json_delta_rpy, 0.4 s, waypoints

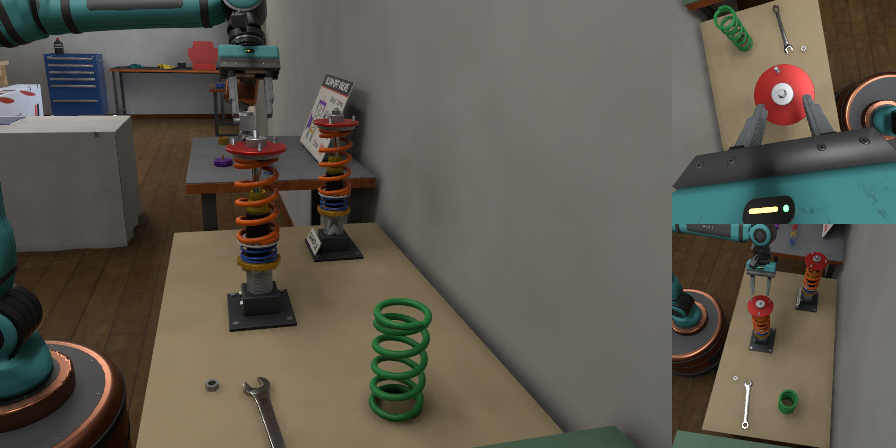R 547 -326 403, -14 -50 -86, -96 27 0, 51. Camera 193 -1257 529, 47 82 -33, 87 -49 3

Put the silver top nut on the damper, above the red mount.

{"arm": {"position": {"x": -66.7, "y": -51.9, "z": 1.1}, "rotation": {"roll": 11.6, "pitch": -0.7, "yaw": 5.8}}}
